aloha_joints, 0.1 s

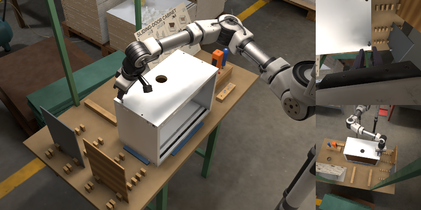R joints 21 101 -86 94 -97 84 -115, 789 258 316, 34 6 -94, -17 99 0, 24. Torso joints 670. Base. Camera 176 815 1114, 43 -54 -72, -78 -63 1
[0.362, 1.760, -1.504, 1.645, -1.693, 1.468, -2.008, 0.22, 0.670, 0.000, 0.000, 0.000]

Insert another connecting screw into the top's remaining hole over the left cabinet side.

[0.492, 1.776, -1.465, 1.765, -1.668, 1.487, -1.987, 0.22, 0.670, 0.000, 0.000, 0.000]
